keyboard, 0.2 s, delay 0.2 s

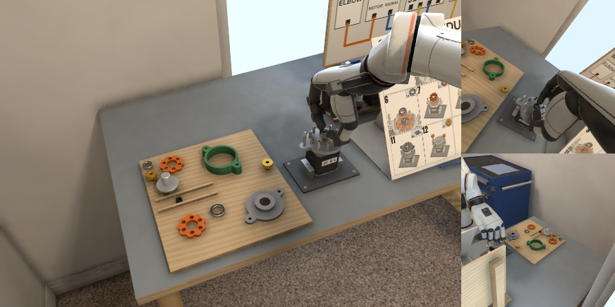R 164 533 632, -5 100 -1, -35 0 94, 6, tips 25 46 155, 25 84 157, 9 64 89, -15 61 80, -31 59 73. Camera 635, -5 67 74, 100 7 0

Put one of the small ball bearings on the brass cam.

> f1 x6
